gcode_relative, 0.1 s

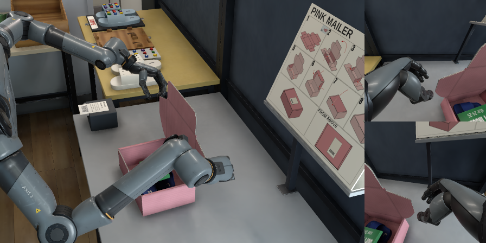R 635 -245 215, 0 65 -76, 100 -1 -1, 34, tips 17 21 124, 26 72 125, 6 72 125, -15 72 121. L 604 228 216, 7 -65 -76, -99 -14 2, 33, tips 17 -22 123, 26 -72 125, 6 -72 125, -15 -72 121. Base. Camera 227 -1181 1053, 27 79 -55, 95 -32 1

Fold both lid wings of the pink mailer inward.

T1 G91 G1 X0.2 Y16.0 Z0.7 A0.0 B0.0 C0.0 S26.9
T1 M100 (thumb) 0.1 6.3 0.0
T1 M100 (index) -0.9 -6.2 0.0
T1 M100 (middle) 0.0 -5.6 0.0
T1 M100 (ring) 0.5 -4.3 0.0
T2 G91 G1 X2.0 Y-16.4 Z-0.3 A0.0 B0.0 C0.0 S26.9
T2 M100 (thumb) -0.1 -5.0 0.0
T2 M100 (index) 0.0 4.4 -0.2
T2 M100 (middle) 0.0 5.0 0.0
T2 M100 (ring) 0.4 4.9 0.0
